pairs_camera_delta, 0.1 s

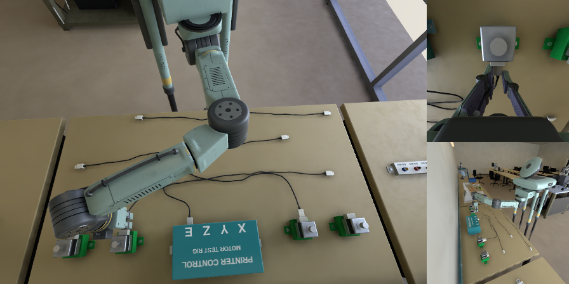R -267 236 606, -2 42 91, -100 6 -4, 16. Base. Camera 711, 1 -41 -91

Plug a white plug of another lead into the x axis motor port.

position x=+1 y=-2 z=+0 rotation rx=-0.2 ry=+0.0 rz=+0.0 grip=-16
